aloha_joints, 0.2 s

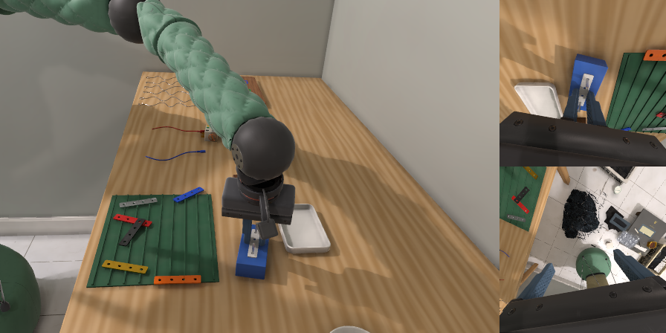R joints 95 29 -81 114 -82 98 -94, 641 17 269, 0 0 -100, 0 -100 0, 110. L joints 90 23 -106 44 93 -91 -34, 1037 337 44, -15 21 -97, -81 -58 0, 15. Torso joints 627. Camera 1376 -110 498, -55 68 -49, 74 66 8
[1.568, 0.402, -1.846, 0.759, 1.618, -1.589, -0.600, 0.14, 1.663, 0.507, -1.421, 1.996, -1.425, 1.715, -1.638, 1.00, 0.627]

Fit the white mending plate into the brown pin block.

[1.565, 0.399, -1.846, 0.752, 1.618, -1.590, -0.604, 0.00, 1.663, 0.507, -1.421, 1.995, -1.425, 1.715, -1.638, 1.00, 0.627]
